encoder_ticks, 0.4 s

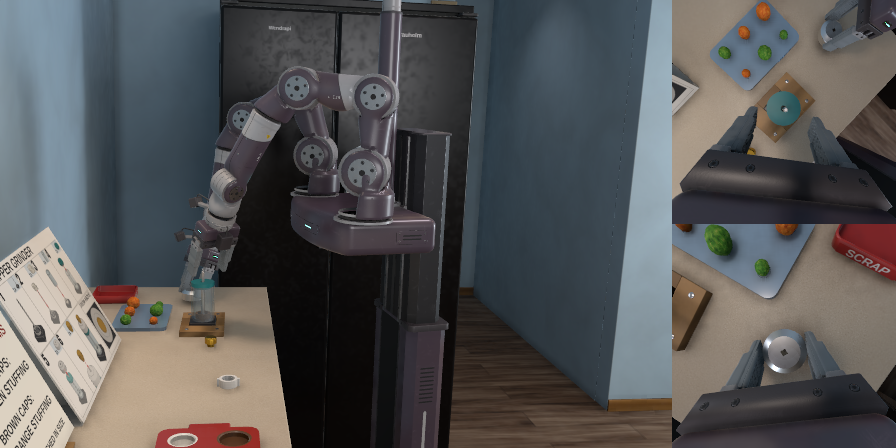R joints 27 16 86 68 100 20 25, 378 -268 909, 34 20 -92, 50 -87 0, 57. L joints -27 -6 79 78 55 18 90, 369 -33 1035, 16 -36 -92, -91 -40 0, 72. Torso joints 868. Base. Camera 608 1653 1456, -31 -93 -18, -95 31 4
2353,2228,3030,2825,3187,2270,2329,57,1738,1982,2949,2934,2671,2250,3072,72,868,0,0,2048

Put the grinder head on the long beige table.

2352,2263,3015,2823,3239,2273,2274,44,1738,1981,2942,2940,2666,2251,3077,72,866,0,0,2048
